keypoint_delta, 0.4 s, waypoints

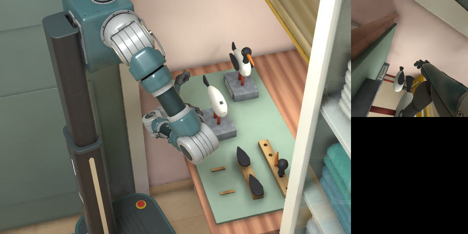R 37 1365 1507, 94 15 32, -28 -23 93, 96, tips 16 -36 107, 21 129 107, 4 130 109, -12 128 106, -31 121 88. Base. Camera 2290, -2 70 71, 100 3 0

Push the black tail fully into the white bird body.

R510503503501499499500501500t499506504i500496503m500497502r500498503l502500500 B500500500
